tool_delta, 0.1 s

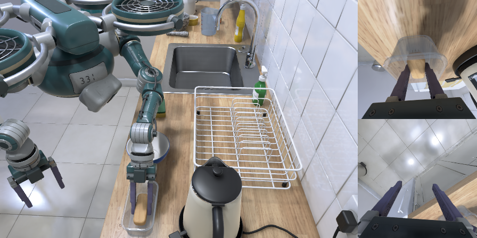R -376 648 430, 0 100 0, 74 0 67, 80. L -111 714 417, -3 84 -54, 100 0 -5, 35. Camera 742, 0 66 76, 100 0 0

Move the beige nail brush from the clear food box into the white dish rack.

R500500500 L482500473500500500490
